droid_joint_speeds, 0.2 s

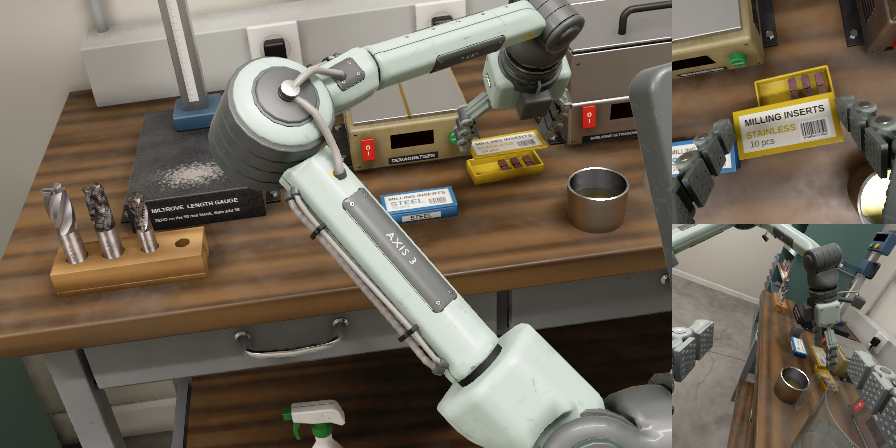R joints 46 31 14 126 -65 85 -16, 391 -120 221, 13 99 -7, 98 -11 19, 116. L joints -40 143 60 107 -81 70 67, 597 142 83, 52 3 -85, 6 -100 0, 94. Torso joints 240. Camera -319 373 627, 82 0 -58, -8 -99 -11

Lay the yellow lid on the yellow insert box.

[0.00, 0.00, 0.00, 0.00, 0.00, 0.00, 0.00, 0.00, -0.01, 0.01, 0.01, -0.02, 0.00, 0.01, -0.01, 0.27, -0.001]
